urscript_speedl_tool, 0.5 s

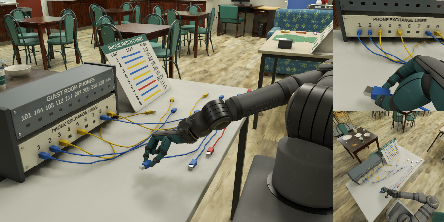R -46 434 677, -51 74 -43, -65 0 76, 4, tips 13 29 104, 13 53 105, 6 38 53. Base. Camera 1312, 0 39 92, 100 0 0

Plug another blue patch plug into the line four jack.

speedl(in_tool([0.043, 0.114, 0.018, -0.46, -0.01, 0.52]), a=5)
rq_move(255)
set_thumb([0.000, 0.000, 0.000])
set_index([0.000, 0.000, 0.000])
set_middle([0.000, 0.000, 0.000])
set_base([0.000, 0.000, 0.000])
